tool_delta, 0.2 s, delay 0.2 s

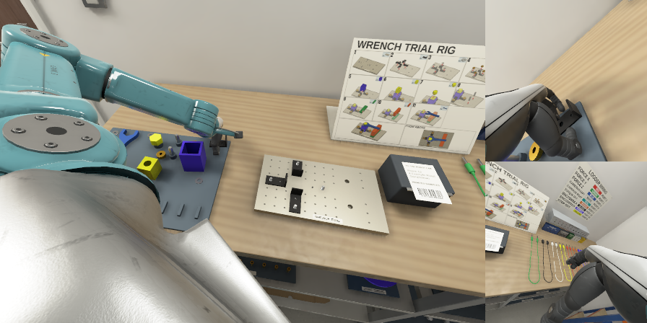R 548 173 21, 0 100 1, 76 -1 64, 96, tips 15 -12 123, 21 106 124, 4 106 125. L -80 514 507, 0 100 1, 1 1 -100, 23, tips 16 -20 106, 16 -74 107, 6 -43 74. Base. Head 50 50. Camera 518, 0 76 65, 100 0 0

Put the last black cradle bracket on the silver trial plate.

R500500500t500500500m500500500 L500500501500500500493t501495500i501505500m500500500 B500500500 E499500
